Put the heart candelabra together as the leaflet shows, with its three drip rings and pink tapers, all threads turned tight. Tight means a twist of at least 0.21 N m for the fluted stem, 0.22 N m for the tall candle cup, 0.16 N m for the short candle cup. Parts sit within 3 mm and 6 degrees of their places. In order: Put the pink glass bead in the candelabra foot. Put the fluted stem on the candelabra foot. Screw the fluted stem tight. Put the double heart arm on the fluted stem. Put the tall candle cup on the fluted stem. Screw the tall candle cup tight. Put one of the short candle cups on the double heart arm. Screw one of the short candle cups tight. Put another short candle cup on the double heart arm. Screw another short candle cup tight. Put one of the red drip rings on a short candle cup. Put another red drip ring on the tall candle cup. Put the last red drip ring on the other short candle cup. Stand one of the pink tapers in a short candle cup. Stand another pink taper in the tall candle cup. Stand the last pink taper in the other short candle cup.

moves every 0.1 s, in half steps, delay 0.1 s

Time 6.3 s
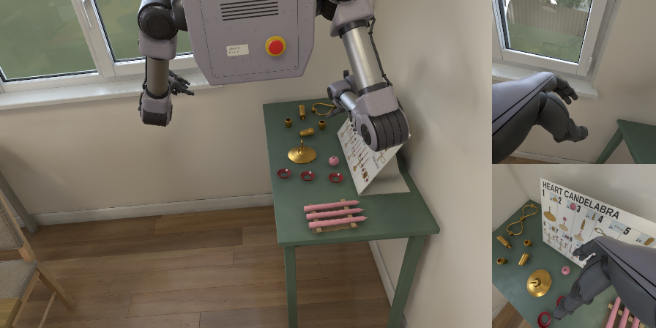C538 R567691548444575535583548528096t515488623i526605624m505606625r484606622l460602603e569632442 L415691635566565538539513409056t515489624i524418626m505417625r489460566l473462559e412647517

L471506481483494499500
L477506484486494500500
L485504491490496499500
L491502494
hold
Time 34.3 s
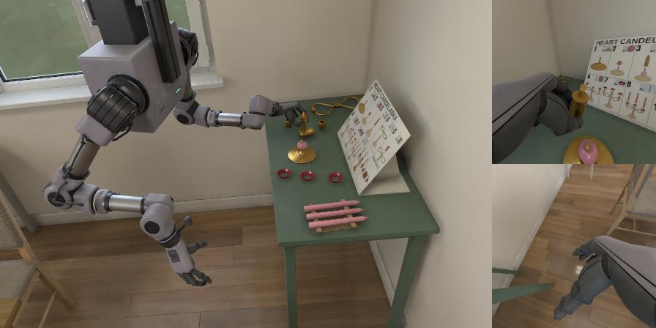C538 R442740436550576543502548412096t515488623i526605624m505606625r484606622l460602603e341681466 L537720591557580479443520421020t515471624i522437625m505436625r488457555l472460550e417698600

L490500473468488495500
L490500478471490495500
L493500486476492497500
L496500491484494498500t505471488
hold
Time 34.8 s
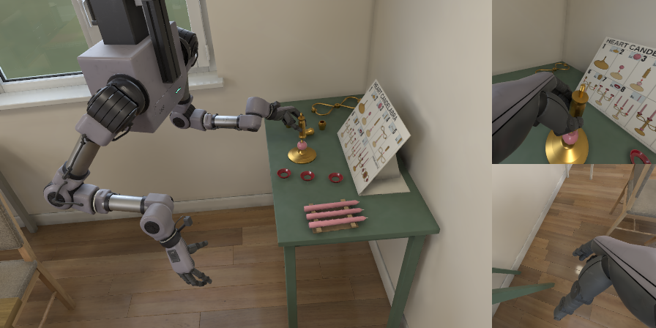C538 R442740436550576543502548412096t515488623i526605624m505606625r484606622l460602603e341681466 L535720585563570466451501413020t515471624i522437625m505436625r488457555l472460550e413699594

hold
hold
hold
L499502498501500502500
L499508498504500502500
L499510498505500504500
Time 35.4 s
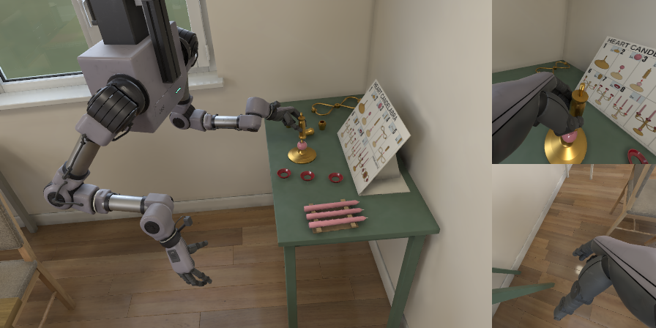C538 R442740436550576543502548412096t515488623i526605624m505606625r484606622l460602603e341681466 L535721585563570466452500412019t516470624i522436625m505436625r488457555l472460550e413699593

L499510498505500504500
L499510498504500502500
L500510500
L500508500
L500508500
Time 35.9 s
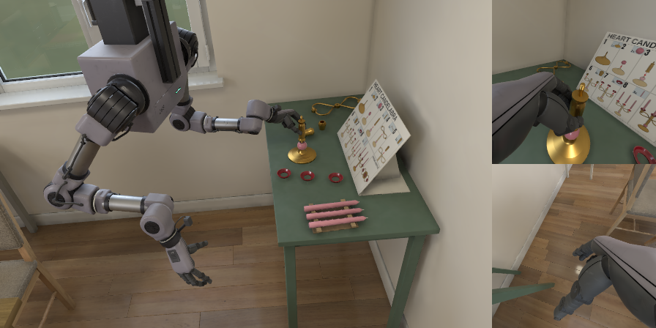C538 R442740436550576543502548412096t515488623i526605624m505606625r484606622l460602603e341681466 L535724584561573468452502412019t516470624i522436625m505436625r488457555l472460550e413700591

L500508500
L500506500
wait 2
L500500500t503477492i499512496m500512495
Lt501491498i500505499m500505499
Lt500501500i500499500m500499500
hold
